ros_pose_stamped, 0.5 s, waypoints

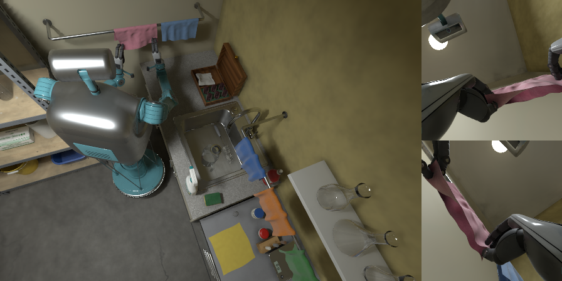R 600 -78 298, 80 32 51, -49 -14 86, 9, tips 15 34 124, 21 57 125, 4 58 125. L 508 93 285, 86 -2 51, 51 14 -85, 0, tips 17 -47 119, 21 -57 124, 4 -53 122. Base. Camera -442 -459 1278, 42 -7 -91, 16 -98 15
right_pose: {position: {x: 0.6000, y: -0.0778, z: 0.2977}, orientation: {x: 0.267, y: 0.416, z: 0.707, w: 0.506}}
right_gripper: {position: 0.0086}
right_thumb: {thumb_x: 0.0155, thumb_y: 0.0342, thumb_z: 0.1242}
right_index: {index_x: 0.0209, index_y: 0.0574, index_z: 0.1253}
right_middle: {middle_x: 0.0044, middle_y: 0.0582, middle_z: 0.1254}
left_pose: {position: {x: 0.5084, y: 0.0925, z: 0.2855}, orientation: {x: -0.317, y: 0.379, z: -0.575, w: 0.653}}
left_gripper: {position: 0.0000}
left_thumb: {thumb_x: 0.0167, thumb_y: -0.0473, thumb_z: 0.1193}
left_index: {index_x: 0.0211, index_y: -0.0574, index_z: 0.1241}
left_middle: {middle_x: 0.0040, middle_y: -0.0531, middle_z: 0.1217}
base: {forward: 0.0000, left: 0.0000, turn_left: 0.000}

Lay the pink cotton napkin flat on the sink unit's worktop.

right_pose: {position: {x: 0.5995, y: -0.0777, z: 0.2973}, orientation: {x: 0.267, y: 0.416, z: 0.707, w: 0.506}}
right_gripper: {position: 0.0000}
right_thumb: {thumb_x: 0.0146, thumb_y: 0.0414, thumb_z: 0.1242}
right_index: {index_x: 0.0209, index_y: 0.0481, index_z: 0.1246}
right_middle: {middle_x: 0.0044, middle_y: 0.0488, middle_z: 0.1256}
left_pose: {position: {x: 0.5082, y: 0.0929, z: 0.2854}, orientation: {x: -0.317, y: 0.379, z: -0.575, w: 0.653}}
left_thumb: {thumb_x: 0.0186, thumb_y: -0.0655, thumb_z: 0.1106}
left_index: {index_x: 0.0200, index_y: -0.0375, index_z: 0.1165}
left_middle: {middle_x: 0.0048, middle_y: -0.0468, middle_z: 0.1200}
base: {forward: 0.0000, left: -0.0001, turn_left: 0.000}
